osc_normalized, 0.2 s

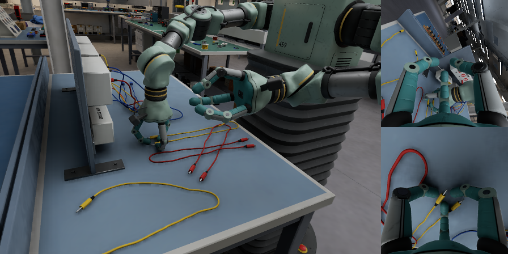R 596 30 1, 0 0 -100, 11 -99 0, 26, tips 0 -21 133, 18 10 133, -18 10 133. L 571 227 215, 98 -14 -10, 10 -1 99, 26, tips 0 21 146, 18 -10 147, -18 -11 147. Base. Camera 791 623 384, -41 -79 -46, -90 42 8

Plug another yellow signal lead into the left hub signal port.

[0.000, -0.002, -0.006, 0.000, 0.000, 0.000, 0.74, 0.000, 0.028, -0.001, -0.032, -0.020, 0.000, 0.031, -0.020, -0.001, 0.000, 0.000, 0.000, 0.000, 0.000, 0.000, 0.64, 0.000, 0.000, 0.000, 0.000, 0.000, 0.000, 0.000, 0.000, 0.000, 0.000, 0.000, 0.000]
